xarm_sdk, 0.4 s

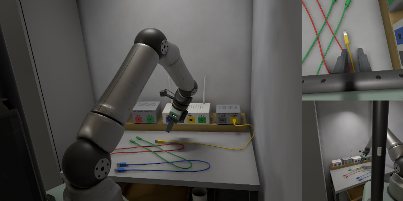R 547 314 74, -18 42 -89, 84 53 8, 21. Base. Camera -162 -590 621, 54 77 -34, 80 -60 -10
arm.set_servo_cartesian([546.9, 314.1, 74.3, 174.6, -27.0, 124.9])
arm.set_gripper_position(160)
base.move(0.0, 0.0, 0.0)

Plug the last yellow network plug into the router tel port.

arm.set_servo_cartesian([528.8, 325.8, 72.9, 180.0, -30.3, 129.0])
base.move(-0.1, 0.2, 0.0)
